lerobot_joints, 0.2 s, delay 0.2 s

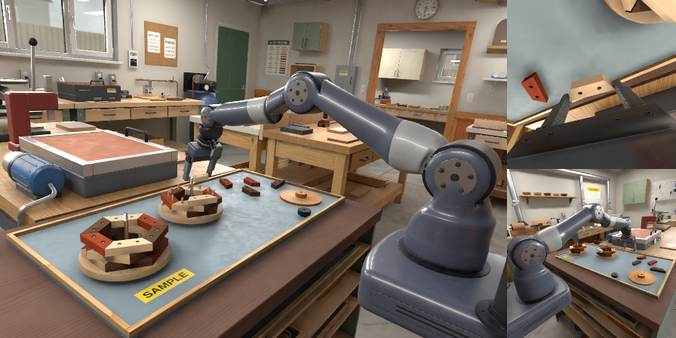R joints 2 77 25 -2 57 7, 811 -32 946, 35 -4 -93, 14 99 0, 83. Torso joints 585. Base. Camera -12 725 1286, 59 -76 -27, -78 -63 7
{"j1.pos": 1.9, "j2.pos": 76.7, "j3.pos": 24.9, "j4.pos": -2.2, "j5.pos": 57.4, "j6.pos": 6.8, "grip.pos": 76, "t1.pos": 585.1, "forward.pos": 0.0, "left.pos": 0.0, "turn_left.pos": 0.0}

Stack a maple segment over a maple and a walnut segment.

{"j1.pos": -5.7, "j2.pos": 65.6, "j3.pos": 41.1, "j4.pos": -8.7, "j5.pos": 53.6, "j6.pos": 24.4, "grip.pos": 67, "t1.pos": 585.0, "forward.pos": 0.0, "left.pos": -0.2, "turn_left.pos": 0.0}
